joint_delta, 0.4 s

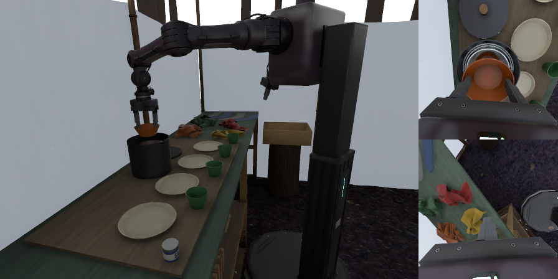R joints 114 74 -123 126 -66 -14 47, 437 -297 1066, 31 0 -95, -95 -1 -31, 0. L joints 87 68 -96 70 -81 2 37, 487 507 1028, 0 0 -100, -82 -57 0, 76. Torso joints 866. Base. Camera -446 923 1266, 73 -61 -30, -65 -76 -4

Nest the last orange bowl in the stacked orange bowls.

R500498500499500501501500 L488496497490514507490503 B500500500
